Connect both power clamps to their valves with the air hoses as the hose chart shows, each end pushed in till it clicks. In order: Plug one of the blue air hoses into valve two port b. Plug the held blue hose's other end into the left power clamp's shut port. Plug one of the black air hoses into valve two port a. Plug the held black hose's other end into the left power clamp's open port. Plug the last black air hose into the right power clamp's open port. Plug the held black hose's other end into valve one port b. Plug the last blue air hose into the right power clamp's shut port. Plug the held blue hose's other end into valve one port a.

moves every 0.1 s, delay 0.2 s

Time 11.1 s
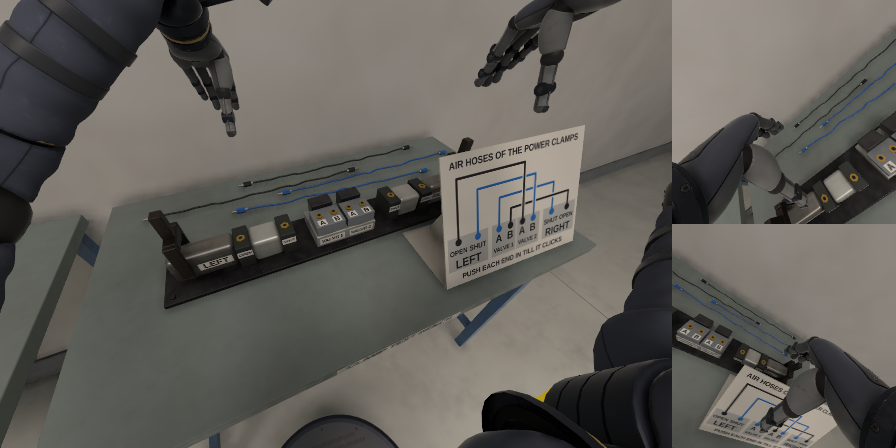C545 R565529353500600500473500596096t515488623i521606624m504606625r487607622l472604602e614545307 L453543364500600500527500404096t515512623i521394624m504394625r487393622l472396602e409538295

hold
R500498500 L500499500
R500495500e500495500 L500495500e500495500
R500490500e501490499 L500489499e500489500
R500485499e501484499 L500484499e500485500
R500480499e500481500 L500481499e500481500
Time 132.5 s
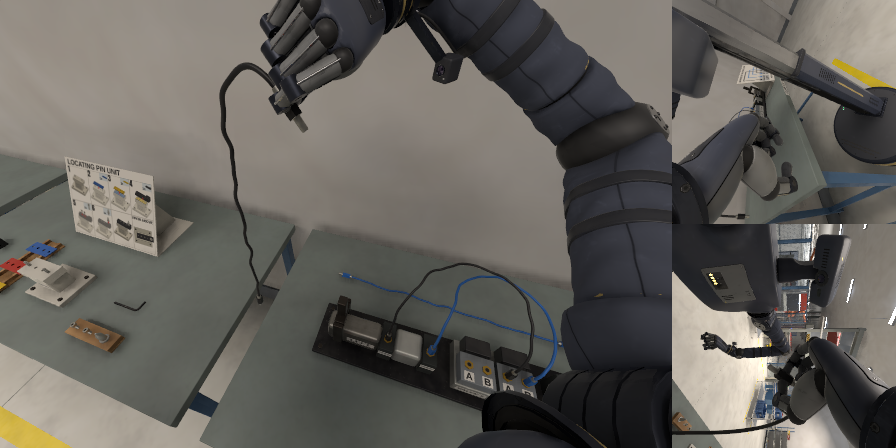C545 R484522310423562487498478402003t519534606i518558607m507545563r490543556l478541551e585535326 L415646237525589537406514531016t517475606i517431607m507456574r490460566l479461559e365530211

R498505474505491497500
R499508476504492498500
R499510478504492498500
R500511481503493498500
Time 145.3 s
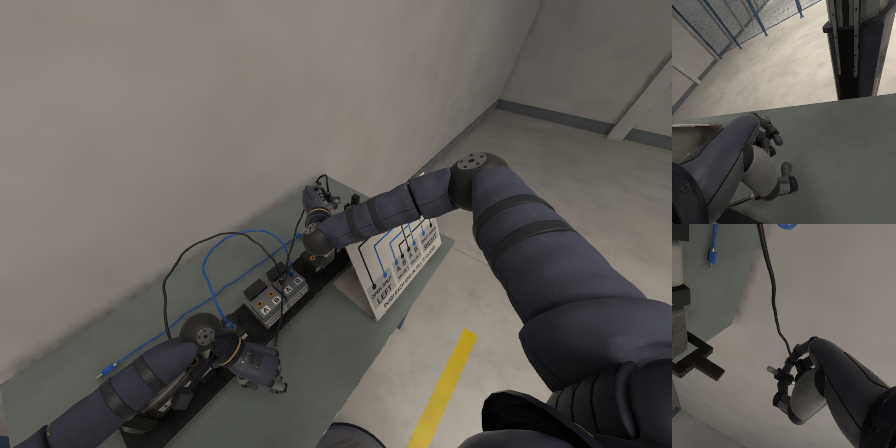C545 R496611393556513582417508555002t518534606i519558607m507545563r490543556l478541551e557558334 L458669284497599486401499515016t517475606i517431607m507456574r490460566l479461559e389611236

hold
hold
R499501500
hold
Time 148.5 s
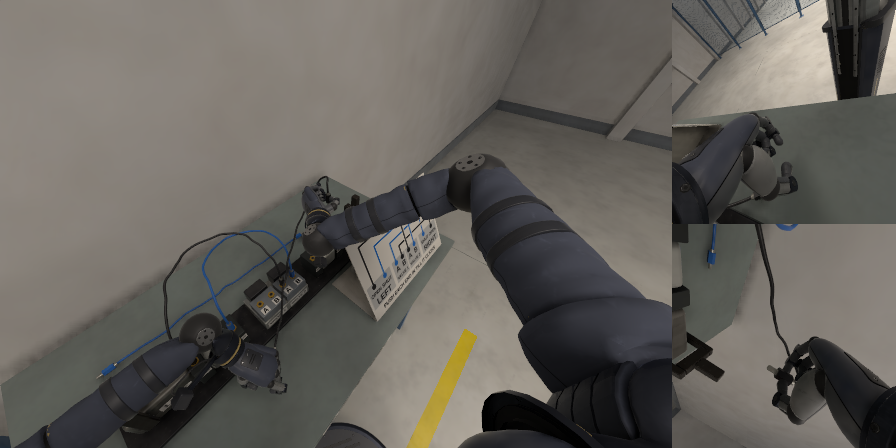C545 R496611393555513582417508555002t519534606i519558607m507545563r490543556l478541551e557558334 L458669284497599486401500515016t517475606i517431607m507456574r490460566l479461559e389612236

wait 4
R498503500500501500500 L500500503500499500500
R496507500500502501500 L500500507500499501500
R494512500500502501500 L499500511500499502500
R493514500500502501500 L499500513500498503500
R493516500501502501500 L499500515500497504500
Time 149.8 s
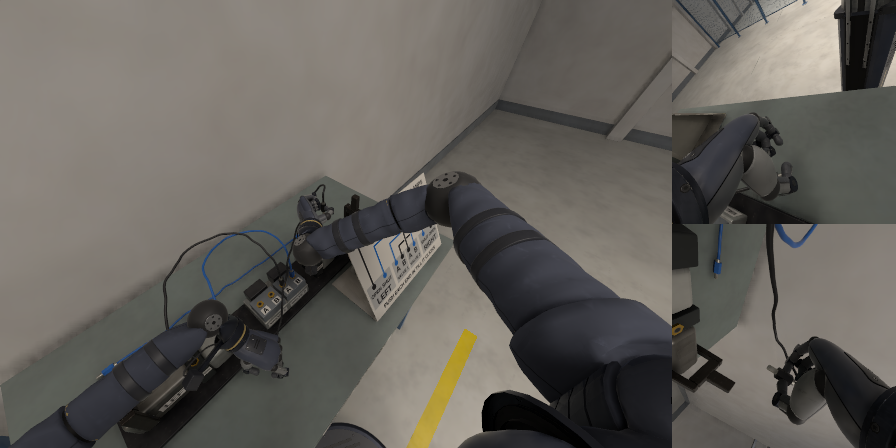C545 R491623393560514579420505560002t519534606i519558607m507545563r490543556l478541551e549568333 L457669295490599487401492510016t517475606i517431607m507456574r490460566l479461559e392612243

R502521501502501501500e490511497 L499499516500497504500
R504519501e495511497 L499499514501498504500
R506518501 L499499513501498503500
R508515502 L500499510501499503500
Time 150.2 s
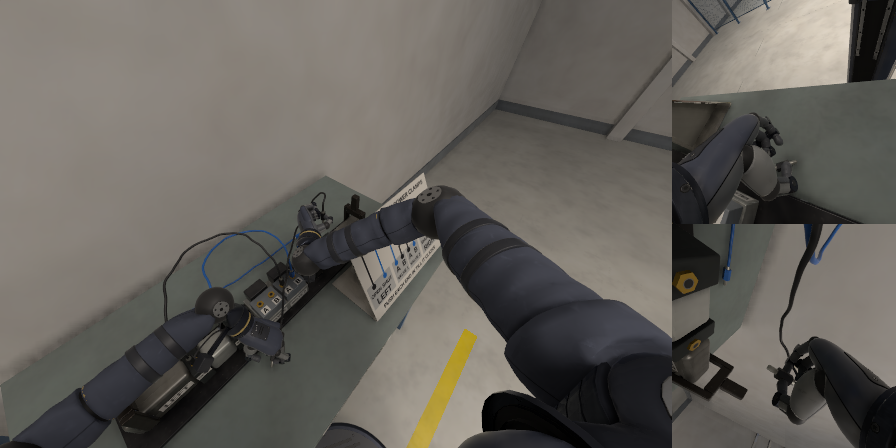C545 R492632393561513578421503561002t519534606i519558607m507545563r490543556l478541551e545574331 L456669301485598487401486506016t517475606i517431607m507456574r490460566l479461559e394612248

R509513502501499500500 L499500508500499502500
R506506501 L499500504500499501500
R502502500
hold
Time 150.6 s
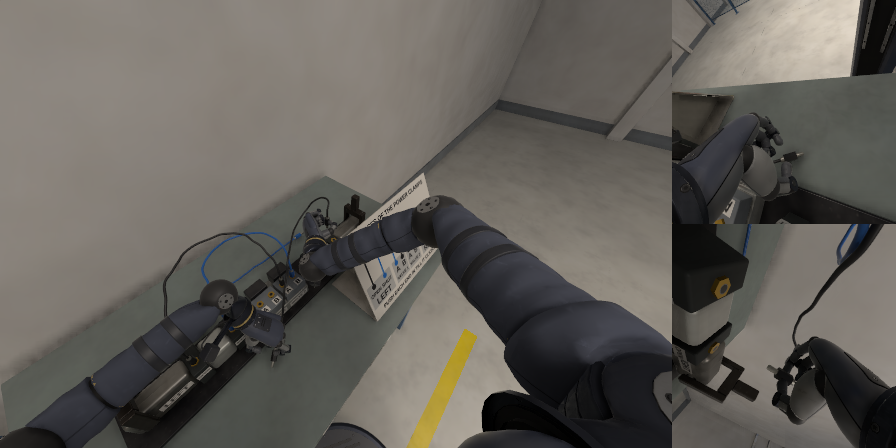C545 R495636394560512579420503560002t519534606i519558607m507545563r490543556l478541551e546577330 L456669304483598487401483504016t517475606i517431607m507456574r490460566l479461559e396612251

hold
hold
L501500500
R501500500
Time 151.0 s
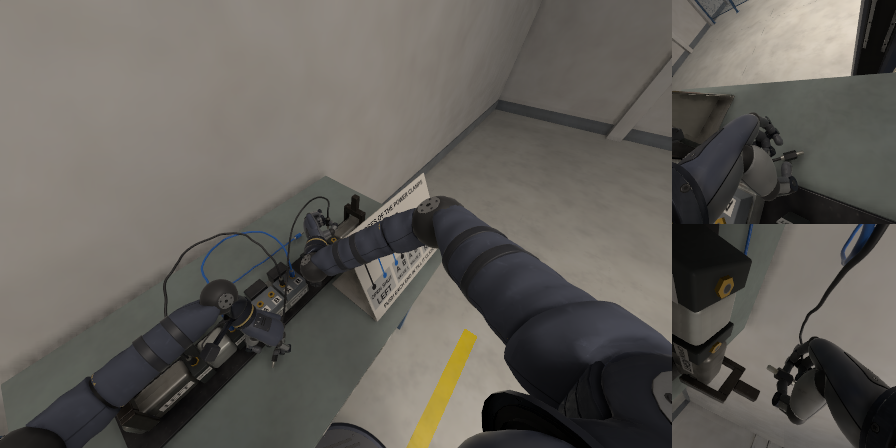C545 R495636394560512579420503560002t519534606i519558607m507545563r490543556l478541551e546577330 L456669304483598487401483504016t517475606i517431607m507456574r490460566l479461559e396612251

R501499499 L501500500
R501499499
hold
hold
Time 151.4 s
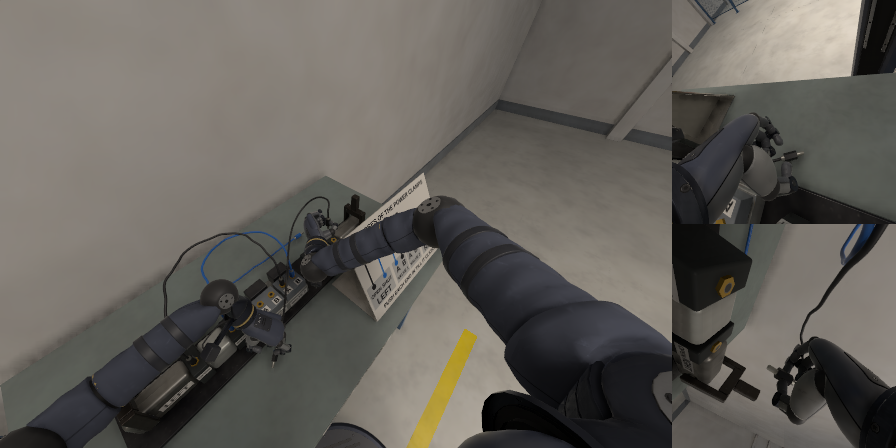C545 R495636394560512579420503560002t519534606i519558607m507545563r490543556l478541551e547577330 L456669304483598487401483504016t517475606i517431607m507456574r490460566l479461559e396612251

L502503500505502499500
L503508501511505497500
L503512501517507495500
L502514502520508494500
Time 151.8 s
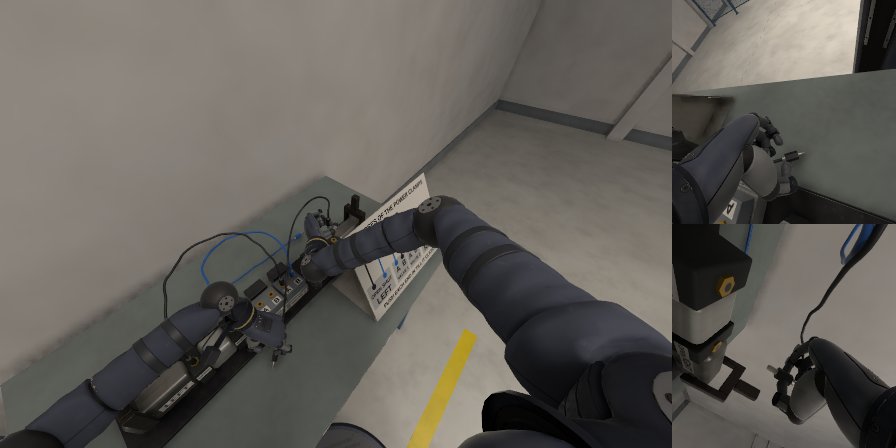C545 R495636394560512579420503560002t519534606i519558607m507545563r490543556l478541551e547577330 L457671305485599495401485507016t517475606i517431607m507456574r490460566l479461559e395612249

L502515502518507494500
L502516502515506495500
L502516502509504497500
L500516502
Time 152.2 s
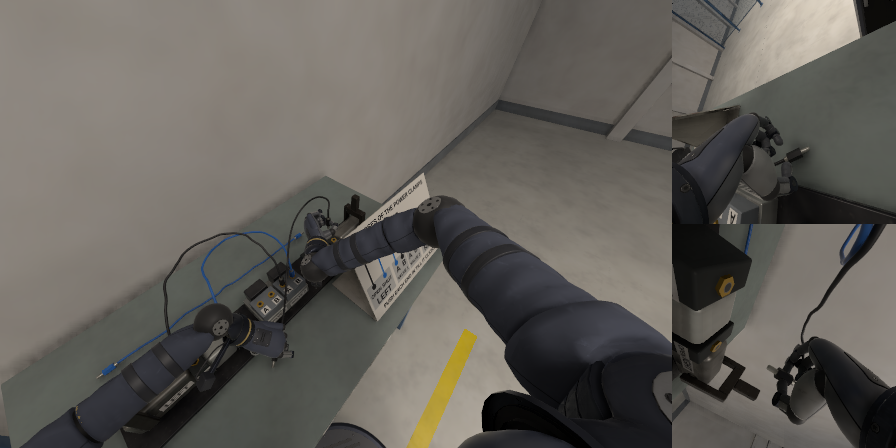C545 R495636394560512579420503560002t519534606i519558607m507545563r490543556l478541551e547577330 L459678307494597524401491515016t517475606i517431607m507456574r490460566l479461559e393614240

L500513502501500500500
L500510501
L500507500
Rt501516490i502486493 L500504500t501496500i501504500
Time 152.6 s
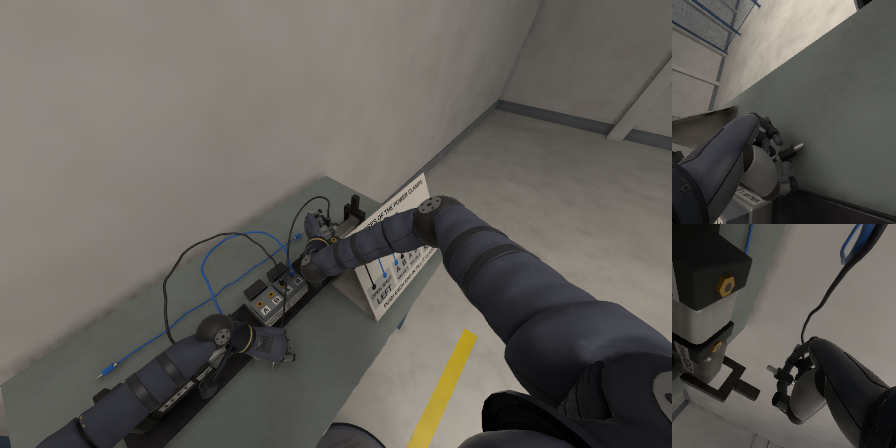C545 R495636394560512579420503560002t519534606i519558607m507545563r490543556l478541551e547577330 L458683308495597525402491515016t517475606i517431607m507456574r490460566l479461559e395616239

Lt501495500i501505500
Li500505500
Li500505500
Lt500499500i500505500
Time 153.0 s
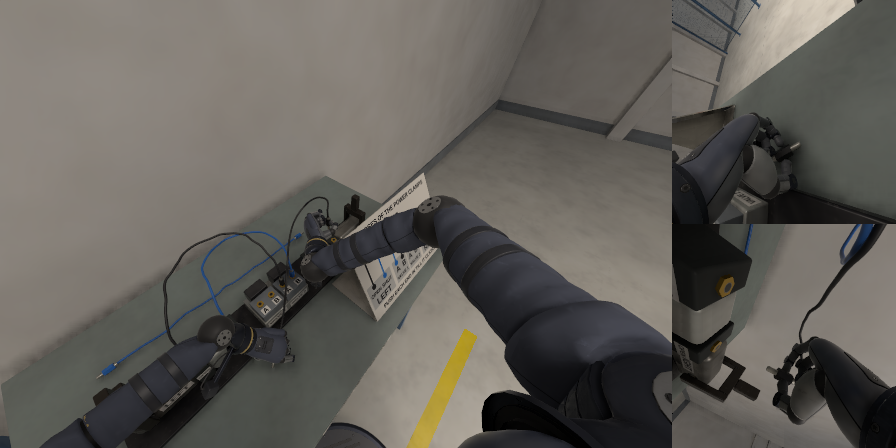C545 R495636394560512579420503560002t518534606i520558607m507545563r490543556l478541551e547577330 L458684308495597525402491515009t518471606i518436608m507456574r490460566l479461559e395616239

L500500500t500498500i501505500
Lt500497500i501505500
Li500502500
Lt500499499i500501499
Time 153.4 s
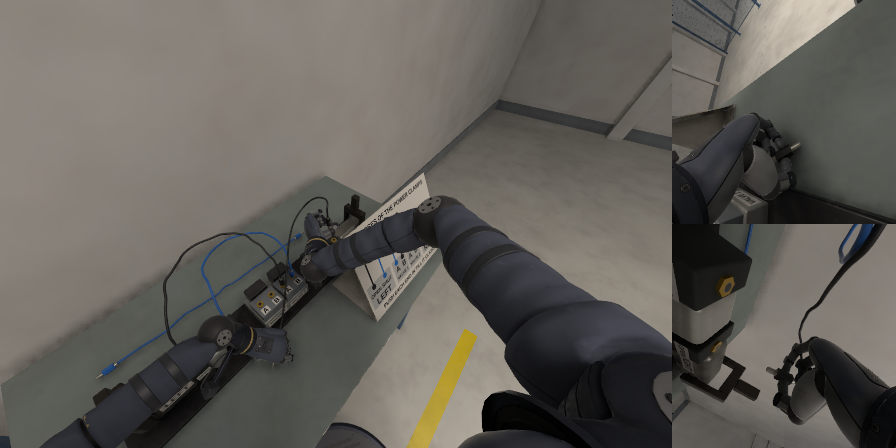C545 R495636394560512579420503560002t518534606i521558607m507545563r490543556l478541551e547577330 L458684308495597525402491515005t518469607i519441608m507456574r490460566l479461559e395616239

Lt500497498i500503498m500500497r500500497l500500497
hold
Lt501496498i501504498m500500497r500500497
Li501505498m500500497r500500497l501499498
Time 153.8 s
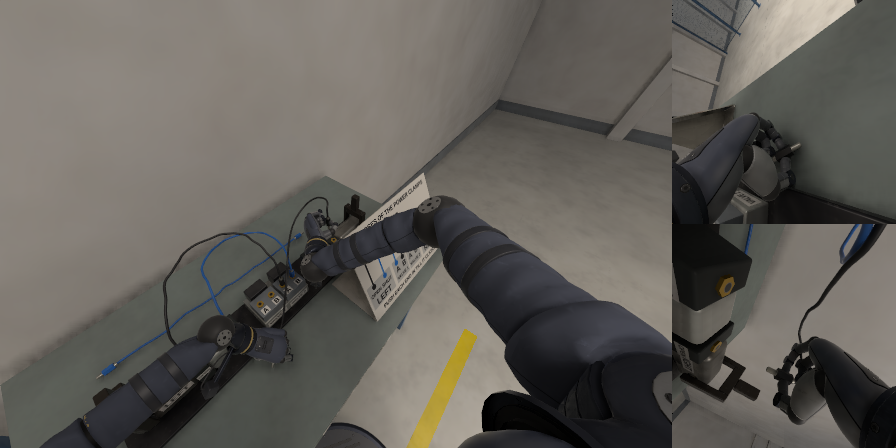C545 R495636394560512579420503560002t518534606i521558607m507545563r490543556l478541551e547577330 L458684308495597525402491515003t518467606i518441608m507456571r490460563l479461557e395616239

Lt500497499m500500497l501499498
Lm500500497r500500497l501499498
Lm500500497r500499497l500500498
Rt504516490
